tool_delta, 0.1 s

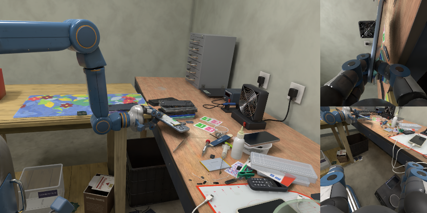R -87 350 277, 41 42 81, 90 -3 -44, 115, tips 0 -72 116, 15 70 117, -15 70 117. L 7 362 839, 91 1 41, 1 100 -4, 0, tips 0 12 114, 15 -10 120, -15 -9 119. Camera 417, 2 35 94, 100 -7 0

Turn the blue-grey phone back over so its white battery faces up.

R500500500 L494509499501498509500t500483488i499523484m501517489
